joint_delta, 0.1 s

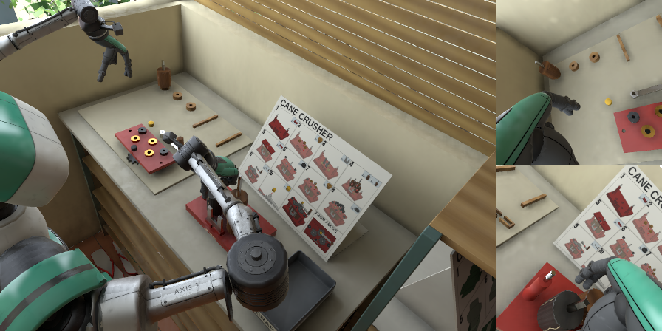R joints 116 40 -100 113 64 -75 79, 538 -69 126, -1 0 -100, 100 -1 -1, 70, tips 15 4 125, 24 90 126, 6 89 125, -10 40 66, -22 39 60. L joints 131 64 -101 78 90 -89 26, 564 419 248, -27 -6 -96, -94 -21 27, 96, tips 15 12 123, 24 -105 124, 7 -106 125, -10 -40 66, -21 -39 59. Torso joints 180. Base. Camera 47 -529 846, 59 43 -68, 66 -75 9

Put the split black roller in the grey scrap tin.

R493499472506474522522501t500500500i500500500m500500500r500500500l501500500 L502500501500500498500499t499500500i500500500m500500500r500500500l500500501 T499 B500500500
